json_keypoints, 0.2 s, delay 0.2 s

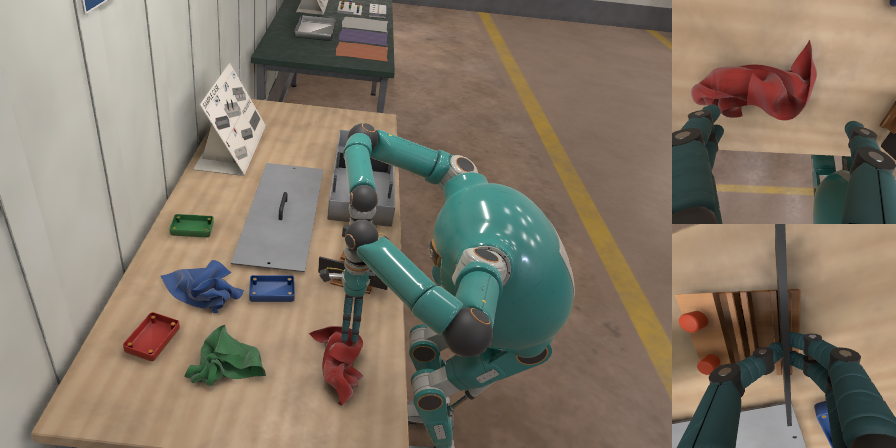R 392 77 67, 0 0 -100, 21 98 0, 0, tips 0 -8 145, 12 10 146, -12 10 146. L 399 332 133, 0 0 -100, 0 -100 0, 126, tips 0 75 145, 12 -74 147, -12 -74 147. Base. Camera 456 1299 1087, 0 -81 -58, -99 -6 8
{"right": {"points": [392.5, 77.6, 186.6, 390.4, 67.4, 66.6, 394.6, 87.0, 66.5], "thumb": [0.0, -7.5, 145.1], "index": [11.5, 9.7, 146.4], "middle": [-11.5, 9.6, 146.4]}, "left": {"points": [399.4, 331.9, 253.3, 399.4, 258.9, 133.3, 399.3, 405.0, 133.3], "thumb": [0.0, 75.1, 145.4], "index": [11.5, -74.1, 146.5], "middle": [-11.5, -74.1, 146.5]}, "base": [0.0, 0.0, 0.000]}

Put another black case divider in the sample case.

{"right": {"points": [392.3, 77.7, 198.0, 390.2, 67.5, 78.0, 394.4, 87.1, 78.0], "thumb": [0.0, 19.2, 128.1], "index": [11.5, -12.6, 135.1], "middle": [-11.5, -12.7, 135.1]}, "left": {"points": [399.3, 332.0, 253.3, 399.3, 259.0, 133.3, 399.2, 405.1, 133.4]}}
